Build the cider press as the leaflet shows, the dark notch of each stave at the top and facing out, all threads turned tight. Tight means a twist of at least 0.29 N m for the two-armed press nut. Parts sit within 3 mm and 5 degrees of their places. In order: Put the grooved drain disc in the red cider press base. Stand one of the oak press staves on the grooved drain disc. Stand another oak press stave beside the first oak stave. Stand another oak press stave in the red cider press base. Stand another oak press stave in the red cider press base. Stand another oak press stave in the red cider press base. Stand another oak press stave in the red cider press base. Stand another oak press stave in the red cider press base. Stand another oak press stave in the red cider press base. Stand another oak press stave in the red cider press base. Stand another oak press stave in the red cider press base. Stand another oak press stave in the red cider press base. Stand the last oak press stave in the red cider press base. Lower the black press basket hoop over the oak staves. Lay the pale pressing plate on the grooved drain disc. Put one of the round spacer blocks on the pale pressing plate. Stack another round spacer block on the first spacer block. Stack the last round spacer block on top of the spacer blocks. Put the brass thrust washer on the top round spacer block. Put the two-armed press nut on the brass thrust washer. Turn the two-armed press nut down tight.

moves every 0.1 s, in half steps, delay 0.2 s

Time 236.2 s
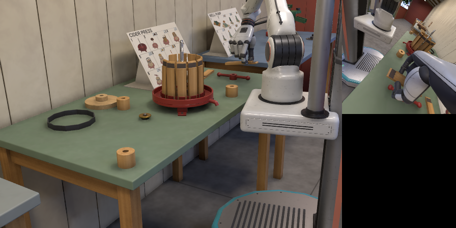C520 R587610726506599489448494415016t524540654i524592656m509564589r486560579l469560572e597509669

R415444427494488498500
R413444425494488498500
R416446424497488497500
R416446424498490499500
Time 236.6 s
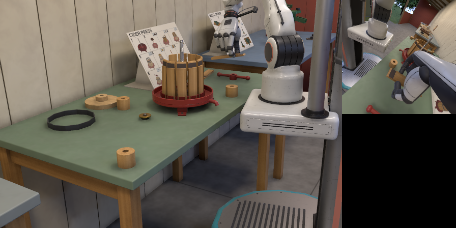C520 R568598711512598487456493410016t524540654i524592656m509564589r485561579l469560572e588500657

R418446424499490502500
R420446425501492504500
R419444420503492505500
R421446421502492507500
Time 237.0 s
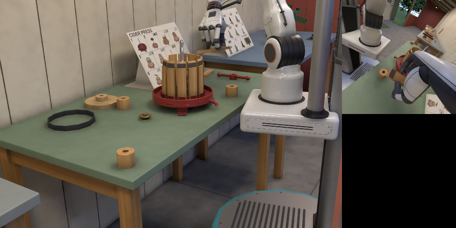C520 R550586696514598489465495407016t524540654i524592656m509564589r485561579l469560572e583494645

R423448420504492509500
R422446417503494511500
R424448418503494511500
R426450418502494513500
